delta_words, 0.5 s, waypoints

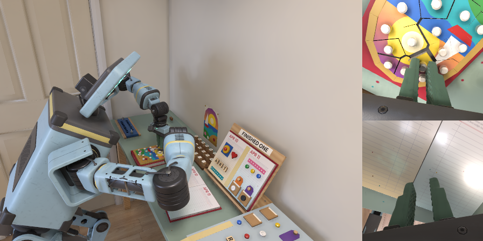R -6 687 885, 0 100 0, 83 0 -55, 21. L -105 709 1201, 0 100 -1, -74 0 68, 11. Base. Camera 769, 0 42 91, 100 -1 0

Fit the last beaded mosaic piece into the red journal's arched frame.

R right 0 L left 1 down 12 away 1 tipaway 0 close 3 B500500500
